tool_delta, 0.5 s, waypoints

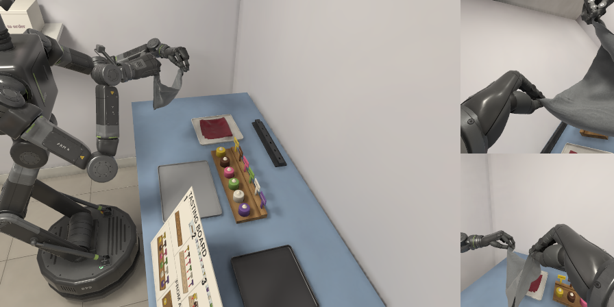R -258 521 1073, 18 62 76, 80 -55 26, 0, tips 15 45 124, 25 48 125, 6 48 126, -10 43 56, -22 42 51. L -164 613 1285, 64 56 -53, -43 83 36, 0, tips 14 -40 125, 24 -48 125, 6 -49 125, -10 -43 56, -22 -42 51. Base. Camera 1770, 5 66 75, 100 -7 0

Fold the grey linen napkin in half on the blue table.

R497507504502501512501t505533481i493483492m499483489r500500500l500500500 L496528503503502501500t506462480i494517491m497517489r500500500l501501501 B500500500
